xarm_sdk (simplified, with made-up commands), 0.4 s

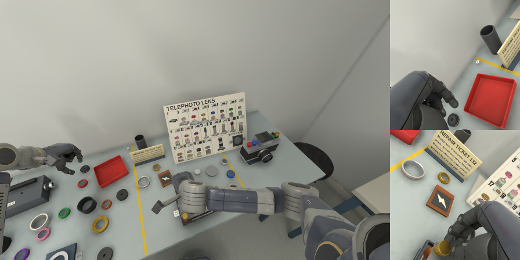R 391 18 73, 1 -1 -100, 96 29 0, 0, tips 14 50 118, 24 55 124, 7 55 125, -10 43 56, -22 42 51. L 484 398 192, 0 0 -100, -99 17 0, 21, tips 15 -22 125, 15 -72 126, 6 -44 74, -10 -40 66, -21 -39 60. Base. Camera 118 -9 702, 70 -8 -71, -11 -99 0
right.set_servo_cartesian([391.3, 18.2, 72.8, 179.8, 0.8, 107.1])
right.set_gripper_position(0)
right.move_thumb(13.5, 50.4, 117.9)
right.move_index(24.1, 55.3, 124.3)
right.move_middle(7.2, 55.4, 124.5)
right.move_ring(-9.9, 42.9, 55.6)
right.move_little(-21.7, 41.6, 51.1)
left.set_servo_cartesian([483.6, 397.6, 192.2, 179.9, -0.2, -99.6])
left.set_gripper_position(186)
left.move_thumb(14.9, -21.8, 124.6)
left.move_index(15.2, -71.9, 125.6)
left.move_middle(6.2, -43.5, 74.1)
left.move_ring(-9.7, -39.9, 66.1)
left.move_little(-21.3, -39.4, 59.5)
base.move(0.0, 0.0, 0.0)

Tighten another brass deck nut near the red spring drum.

right.set_servo_cartesian([382.3, 23.1, 72.4, 180.3, 0.4, 107.9])
right.set_gripper_position(95)
right.move_thumb(16.5, 30.5, 121.7)
right.move_index(24.1, 64.0, 125.0)
right.move_middle(4.2, 65.6, 125.6)
right.move_ring(-9.9, 41.3, 60.3)
right.move_little(-21.3, 40.0, 56.1)
left.set_servo_cartesian([482.0, 398.9, 192.4, 180.0, -0.2, -99.6])
left.set_gripper_position(188)
left.move_thumb(14.9, -22.2, 124.4)
left.move_index(15.0, -72.0, 125.5)
left.move_middle(5.9, -43.4, 73.7)
left.move_ring(-9.8, -39.8, 66.1)
left.move_little(-21.1, -39.4, 59.6)
base.move(-0.3, 0.2, 0.0)
